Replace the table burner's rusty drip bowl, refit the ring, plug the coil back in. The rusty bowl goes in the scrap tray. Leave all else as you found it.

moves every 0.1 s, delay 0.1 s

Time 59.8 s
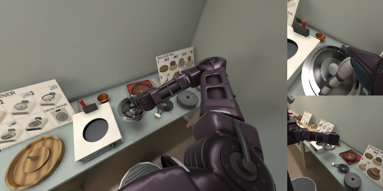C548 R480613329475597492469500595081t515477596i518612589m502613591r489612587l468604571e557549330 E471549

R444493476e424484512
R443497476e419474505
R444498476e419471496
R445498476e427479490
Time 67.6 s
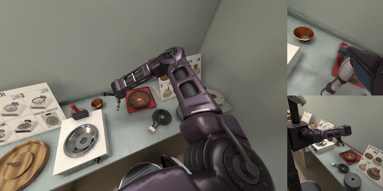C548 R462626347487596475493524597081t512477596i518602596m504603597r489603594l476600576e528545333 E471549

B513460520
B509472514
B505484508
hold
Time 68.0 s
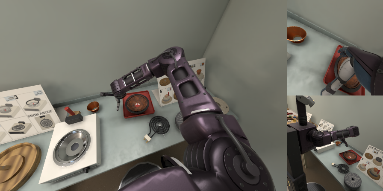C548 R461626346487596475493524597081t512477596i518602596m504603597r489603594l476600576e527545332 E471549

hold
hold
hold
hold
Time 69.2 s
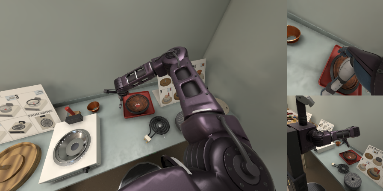C548 R467626353488595473497527596081t512477596i518602596m504603597r489603594l476600576e533545333 E471549

R534499538495506496500e517501500
R536499540495507496500e514502500
R535499541495507496500e509503500
R536501542494507496500
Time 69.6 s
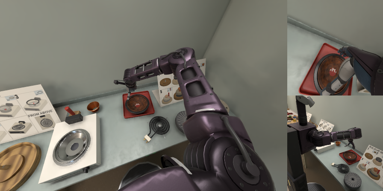C548 R480625368490594467506534594081t512477596i518602596m504603597r489603594l476600576e539546333 E471549

R535503540494507496500
R531508535495507496500
R526513529496506496500
R516517518497504497500
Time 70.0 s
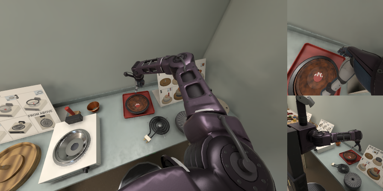C548 R493628382491591460516541590081t512477596i518602596m504603597r489603594l476600576e538552333 E471549

R507517509498503498500
R502511502
R500504499
hold
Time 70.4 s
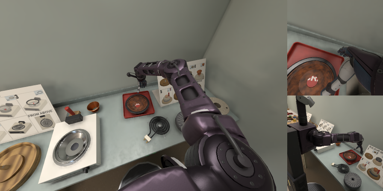C548 R495633384491591458519543588081t512477596i518602596m504603597r489603594l476600576e535556333 E471549

hold
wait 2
Rt500502502i501497503m500498502r500493503l500499501
Rt501506505i502492506m501494505r500463504l501482511
Rt499511507i502487508m501490507r501436484l504451509
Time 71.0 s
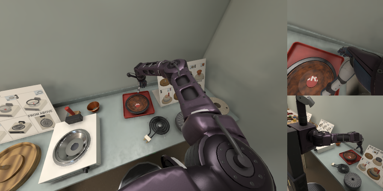C548 R495633384491591459519542589081t512477596i518601597m504602598r489600596l476599577e535556333 E471549

Rt500511506m501489507r502440463l506436486
Rm501492504r501465462l504451465
Rr500492476l502479465
Rr501499493l501497483
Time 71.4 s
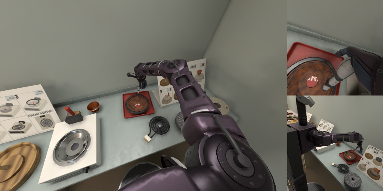C548 R495633384491591459519542589081t512488603i520589604m505591605r491534563l482533562e535556333 E471549

Rl501500496
Rt500512501i500485501m500488500r501500496l501500497
Rr500500496
Rt500512501i500487500m500488500
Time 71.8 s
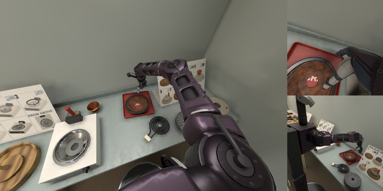C548 R495633384491591459519542589075t513495604i520581606m505584605r492534557l482532551e535556333 E471549

Rt500512500i500490500m500488500
Rt500513500i500489500m500488500
Rt500512500i500495500m500488500
Rt500504500i500495500m500495500
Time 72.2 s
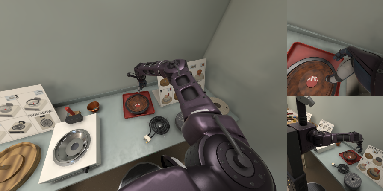C548 R495633384491591459519542589046t513510605i520567606m505569605r491534556l482533550e535556333 E471549

Rt500503500m500496500
Rt500502500
Rt501515497i500492499m500492498r500500498l500501499
Rt500506499i500496499m500496499r500500499l500501500
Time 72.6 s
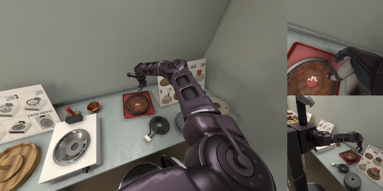C548 R495633384491591459519542589037t513514605i520564606m505564605r491534556l482533550e535556333 E471549

Rt500499500i500501500m500501500r500500501l500500501
R499501499r500500501
R499503499m500503501
R499506499i500501500
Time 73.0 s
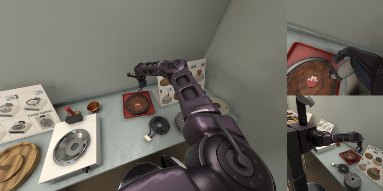C548 R495633384491591459519542589034t513517604i520563605m505563605r492534556l482533550e535557333 E471549

R499507500
R499507500
R498507500
R498507499
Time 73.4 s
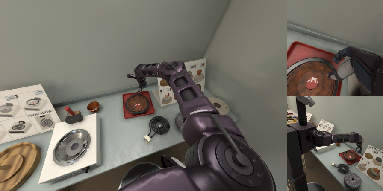C548 R494636385491591459519542589035t513515604i520563605m505563605r492534556l482533550e533559333 E471549

R498507499
R499506500
R499507500
R499507500
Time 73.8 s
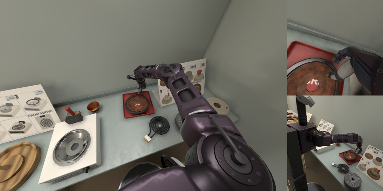C548 R494639385491591459519542589035t513515604i520563605m505563605r492534556l482533550e532561333 E471549

R499508499
R499509499
R500510498
R500509499
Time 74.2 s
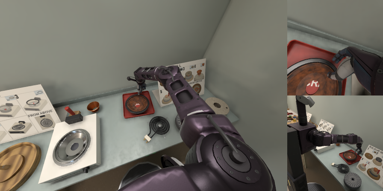C548 R494642385491591459519542589035t513515604i520563605m505563605r492534556l482533550e530564332 E471549

R500509499
R500507499
hold
hold
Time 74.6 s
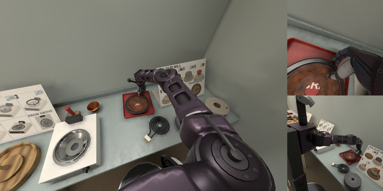C548 R494646385491591459519542589035t513515604i520563605m505563605r492534556l482533550e529567332 E471549

R499500498
hold
hold
R500499499
R500501499
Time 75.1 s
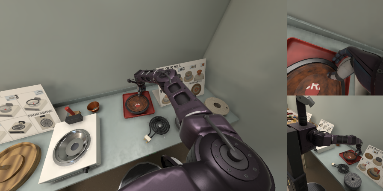C548 R494646385491591459519542589035t513515604i520563605m505563605r492534556l482533550e529567332 E471549

R500504498
R499506496
R499504493
R498501491e505494501
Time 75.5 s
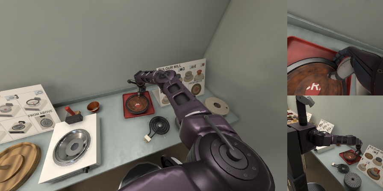C548 R494648384491591459519542589035t513515604i520563605m505563605r492534556l482533550e529568331 E471549

R498499490e505491502
R498498491
R499497495
R499495498
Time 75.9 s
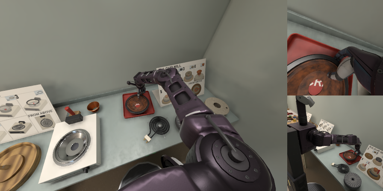C548 R493648381491591459519542589036t513515604i520564605m505564605r492534556l482533550e530565332 E471549

R500492499i500499500
R500489499
R500488499
R499489498m500498499
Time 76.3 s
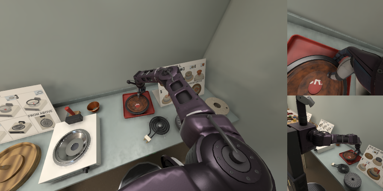C548 R493645382491591459519542589036t513515604i520564605m505564605r492534556l482533550e532563332 E471549

R499490495m500499500
R499492494
R499494493
R499498494501500500500
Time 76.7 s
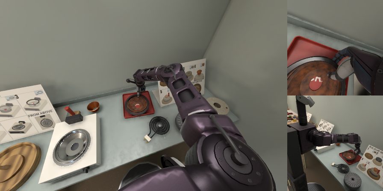C548 R493642380491591459519542589035t513515604i520563605m505563605r492534556l482533550e533560333 E471549

R498500496503500500500
R499501499507500499500
R500503500510500497500e504499500
R501504500513500497500
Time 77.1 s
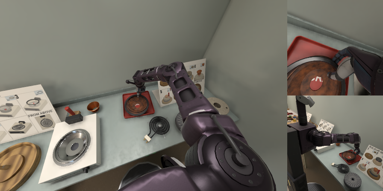C548 R493643380493594466520535592035t513515604i520563605m505563605r492534556l482533550e535559333 E471549

R501506500516500496500e508505499
R500505501517500497500e507505499
R499505500516500497500e504507499
R499504500513500498500e503507499
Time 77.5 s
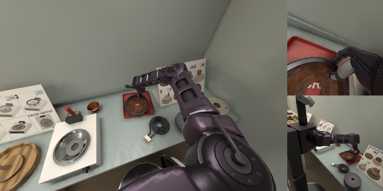C548 R493645381497599485521515597035t513515604i520563605m505563605r492534556l482533550e537560333 E471549

R499503499510500498500e505509498
R500502500507500499500
R500500500
hold
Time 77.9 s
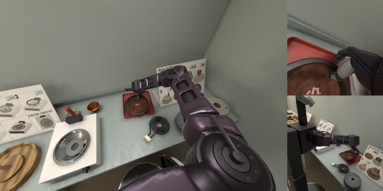C548 R493646382499600495521505598035t513515604i520563605m505563605r492534556l482533550e538563332 E471549

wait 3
R500499498
R501499498
hold
hold
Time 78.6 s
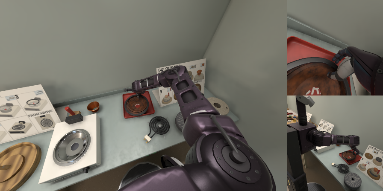C548 R493646382499600495521505598035t513515604i520563605m505563605r492534556l482533550e538563332 E471549

hold
Rt500506500i500494500m500494500
Rt500512500i500488500m500488500
Ri500488500m500487500
Rt500510500i500494500m500494500
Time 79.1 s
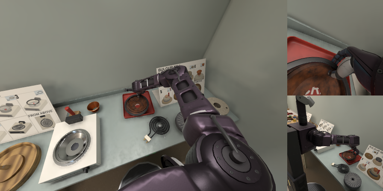C548 R493646382499600495521505598016t513524604i520554606m505553606r492534556l482533550e538563332 E471549

Rt500503500i500496500m500496500
hold
Rt500503499i500496499m500496499r500500499l500500499
Rt501507498i499495499m500495498r500500497l500500498
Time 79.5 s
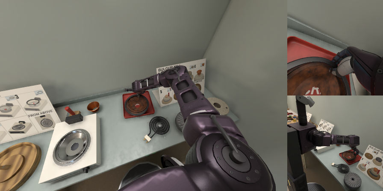C548 R493646382499600495521505598009t513528604i520550605m505549606r492534556l482533550e538563332 E471549

Ri499496499m500495498l501500498
Rl501500498
Rt499499501i501502501m500503501r500500502l500500501
Rr500500502
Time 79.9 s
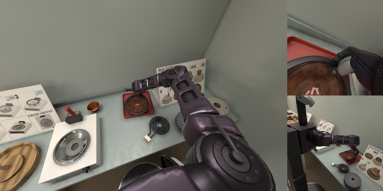C548 R493646382499600495521505598003t513531604i519548605m506547605r492534553l482533548e538563332 E471549

Rt499498501i501503500m500504501
Rm500501500r500500501
hold
Ri500499500
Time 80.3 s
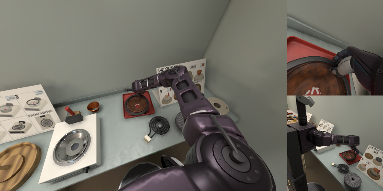C548 R493646382499600495521505598008t512529605i520550605m505550605r492534555l482533550e538563332 E471549

R499498499t500506500i500495500m500495500
R499495499
R499493499t500502500i499498500m500495500
R500491499t501504499i499497499m500498499
R500492498t501510496i498495498m499497498r500500499
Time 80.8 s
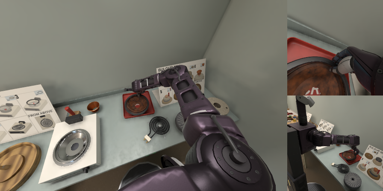C548 R493645382499600495521505598005t512530606i520548606m506546606r492534555l482533550e539562333 E471549

R500493498t502516494i499493497m499495497r500500497l501500498
R500495499t502516494i499493497m499495497
Rt501512496i499493498m500496498
Rt501510496i498493498r500500498l501500498
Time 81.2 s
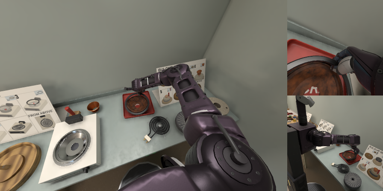C548 R493643382499600495521505598000t513536603i520546605m505543604r492534553l482533548e539561333 E471549

Rr500500498
Rr500500498l500500498
R500499498
R499496497497500500500r500500498l500500498
R499492495495500501500
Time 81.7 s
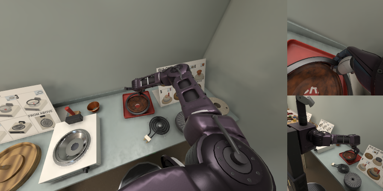C548 R493642381499600494521506598000t513536603i520547605m505543604r492533550l482533545e540561333 E471549

R498486493492500501500t500509497r500501498l500501498
R498482490491500502500
R497478488491499502500
R497475487492499502500
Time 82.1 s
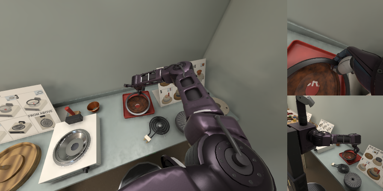C548 R493637378496599483521517596000t512536603i519545605m505543604r492534548l482534544e542557333 E471549

R497472485493500501500r500501499l500501499e509483500
R496470481493500501500e509480500
R495469477493500501500
R494468473493500501500t502510496m500497498r499501499
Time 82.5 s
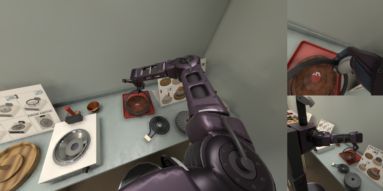C548 R491626372495597475520526595000t512537603i519544604m505543604r492535548l482535543e546550333 E471549

R494469469493500501500
R493471466493500501500
R492474462494500501500e506478497
R491477460495500501500e502476497
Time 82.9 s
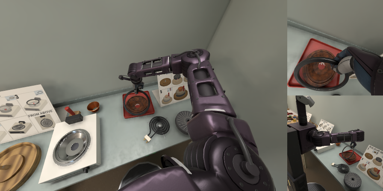C548 R489615360493594467519534592000t513538603i519544605m506543604r491536547l482535543e549544332 E471549

R491481457496500500500e499476497
R491483456497500500500e497477497
R491480458e495474496
R491474463e493469494
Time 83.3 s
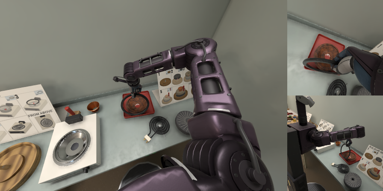C548 R485608344492593464519537591000t513538603i519544605m506543604r491536547l482535543e548535331 E471549

R490466469e491467492
R486460475e487461489
R476459473499501500500e476457487
R468462468500502500500e466458485
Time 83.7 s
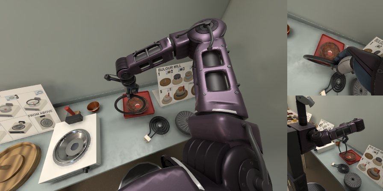C548 R480595334492593464519537591000t513538603i519544605m506543604r491536547l482535543e542521327 E471549

R462464464e460459481
R462466463500502500500e461463478
R464467465e464468477
R468470467499502500500e467471475
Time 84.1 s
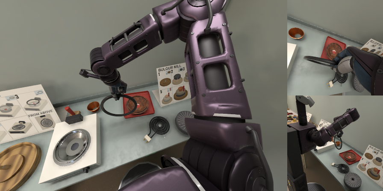C548 R467582321491593464522537590000t513538603i519544605m506543604r491536547l482535543e528506320 E471549

R474476474e474478478
R481483481
R489491489
hold
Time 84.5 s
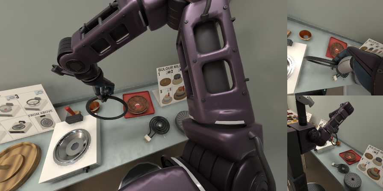C548 R459575314491593464523537590000t513538603i519544605m506543604r491536547l482535543e521500314 E471549

R499499499
hold
hold
hold
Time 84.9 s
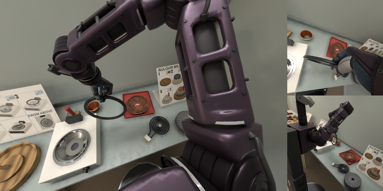C548 R459575314491593463523538590000t513538603i519544605m506543604r491536547l482535543e520500313 E471549

hold
R499500499
hold
hold
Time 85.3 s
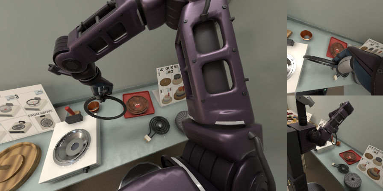C548 R458575314491593463523538590000t513538603i519544605m506543604r491536547l482535543e520500313 E471549

hold
B499503499
B497511495
B495524490
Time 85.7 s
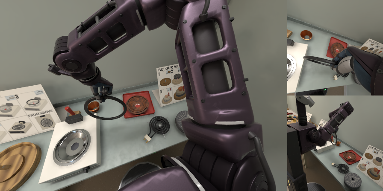C548 R458575314491593463523538590000t513538603i519544605m506543604r491536547l482535543e519500313 E471549

B492537485
B489549481
B487557478
B487563476
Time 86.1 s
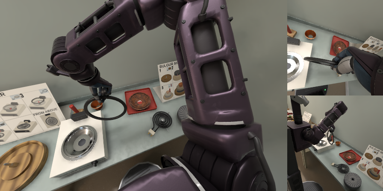C548 R458575313491593463523538590000t513538603i519544605m506543604r491536547l482535543e519500313 E471549

B486565474
B486565474
B486563475
B488557478
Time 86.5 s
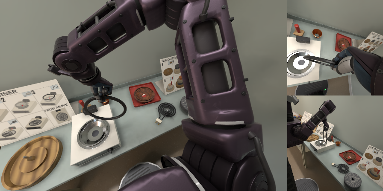C548 R458575314491593464523538590000t513538603i519544605m506543604r491536547l482535543e520500314 E471549

B489550480
B491539484
B494527489
B497513495
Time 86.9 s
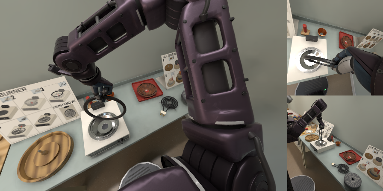C548 R459575314491593464523537590000t513538603i519544605m506543604r491536547l482535543e521500315 E471549

hold
hold
hold
hold
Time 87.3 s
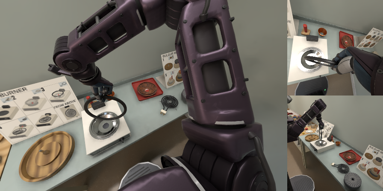C548 R458575314491593463523538590000t513538603i519544605m506543604r491536547l482535543e520500313 E471549

hold
R494499493
R489499489
R480500480500501500500
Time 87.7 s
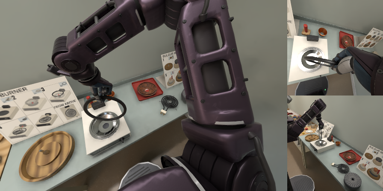C548 R457575312491593463523538590000t513538603i519544605m506543604r491536547l482535543e518500313 E471549

R472500473
R465500466500502500500
R461500463
R460503461500502500500
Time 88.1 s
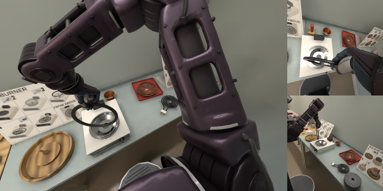C548 R445575302490593464525538589000t513538603i519544605m506543604r491536547l482535543e506500308 E471549

R462508463e458518489
R473519473500502500500e467529502
R485529485e478536514
R495530496500501501500e488533516
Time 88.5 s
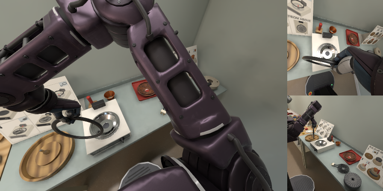C548 R434581292490593464527537589000t513538603i519544605m506543604r491536547l482535543e493509307 E471549

R499523499e494527515
R501512499e498516509
hold
hold
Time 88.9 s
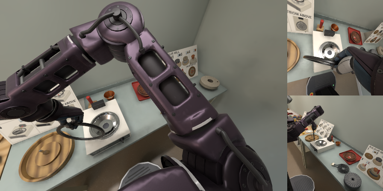C548 R434587291489593464527537589000t513538603i519544605m506543604r491536547l482535543e491516311 E471549

R500499499
hold
hold
R500500499
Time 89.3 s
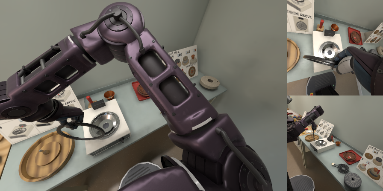C548 R434587291489593464527537589000t513538603i519544605m506543604r491536547l482535543e491516311 E471549

hold
hold
hold
hold
